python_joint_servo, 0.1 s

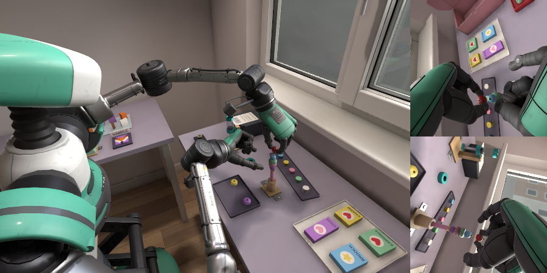R joints 73 42 -64 128 21 -69 -11, 555 -43 177, 80 -28 -53, 33 95 0, 41, tips 15 8 125, 15 85 126, 7 43 74, -10 40 66, -21 39 60. L joints 114 14 -93 69 98 -64 -21, 621 -44 185, 15 22 -96, -32 93 16, 5, tips 15 -32 124, 16 -59 126, 7 -45 63, -10 -43 56, -22 -42 51. Torso joints 165. Base. Camera 289 -452 603, 24 78 -57, 93 -36 -11
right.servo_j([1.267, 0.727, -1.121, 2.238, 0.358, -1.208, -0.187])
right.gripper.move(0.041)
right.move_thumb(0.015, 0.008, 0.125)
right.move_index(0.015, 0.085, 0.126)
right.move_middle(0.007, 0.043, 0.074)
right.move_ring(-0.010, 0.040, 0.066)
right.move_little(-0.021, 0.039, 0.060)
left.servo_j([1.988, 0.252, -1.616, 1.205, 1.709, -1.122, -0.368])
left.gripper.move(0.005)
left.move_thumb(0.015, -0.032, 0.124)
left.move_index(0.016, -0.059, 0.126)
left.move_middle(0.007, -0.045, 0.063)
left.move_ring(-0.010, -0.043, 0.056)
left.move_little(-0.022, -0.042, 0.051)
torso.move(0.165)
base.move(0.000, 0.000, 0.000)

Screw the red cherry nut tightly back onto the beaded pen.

left.servo_j([1.982, 0.256, -1.619, 1.217, 1.702, -1.115, -0.359])
left.gripper.move(0.000)
left.move_thumb(0.016, -0.047, 0.120)
left.move_index(0.018, -0.045, 0.121)
left.move_little(-0.021, -0.042, 0.051)
